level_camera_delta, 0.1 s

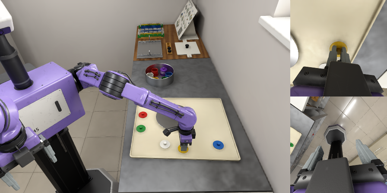R -328 488 292, 0 100 0, -67 0 -74, 94. L 141 832 597, 0 100 0, 0 0 -100, 14. Base. Camera 857, -4 64 77, 100 6 0

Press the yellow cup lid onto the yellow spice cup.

R500500500 L500477501500500500486 B500500500
